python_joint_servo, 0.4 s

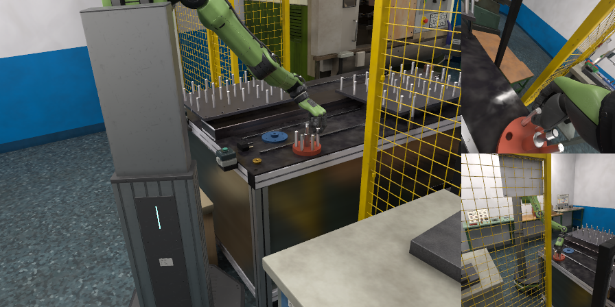R joints 10 36 46 -78 116, 304 -596 92, -2 -4 -100, -63 -78 5, 7, tips 15 35 124, 24 59 125, 6 55 125, -10 41 61. Torso joints 943. Base. Camera -1259 -327 747, 90 6 -43, 3 -100 -7
arm.servo_j([0.182, 0.630, 0.809, -1.369, 2.016])
arm.gripper.move(0.007)
arm.move_thumb(0.015, 0.035, 0.124)
arm.move_index(0.024, 0.059, 0.125)
arm.move_middle(0.006, 0.055, 0.125)
arm.move_ring(-0.010, 0.041, 0.061)
torso.move(0.943)
base.move(0.000, 0.000, 0.000)

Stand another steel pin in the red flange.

arm.servo_j([0.198, 0.623, 0.766, -1.331, 2.015])
arm.gripper.move(0.000)
arm.move_thumb(0.014, 0.039, 0.123)
arm.move_index(0.023, 0.057, 0.124)
arm.move_middle(0.006, 0.054, 0.125)
